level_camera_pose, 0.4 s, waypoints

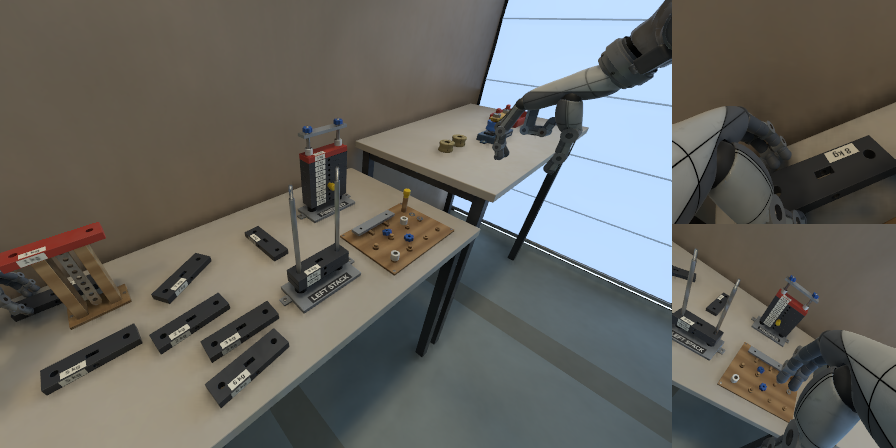R 322 197 463, 0 100 0, -59 0 81, 61, tips 12 12 134, 26 90 136, 7 90 136, -11 43 71. L -719 541 442, 29 93 24, 63 0 -78, 56, tips 13 -15 134, 26 -88 135, 6 -87 135, -11 -43 71. Base. Head -11 36. Camera 570, 0 59 81, 100 0 0
R581549366500600500441500581061t500500500i500500500m500500500r500500500 L320635361529593524563500422056t500500500i500500500m500500500r500500500 B500500500 E500500

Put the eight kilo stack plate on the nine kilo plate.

R581549366500600500441500581062t500500501i500501500 L320638361529593524563500422057
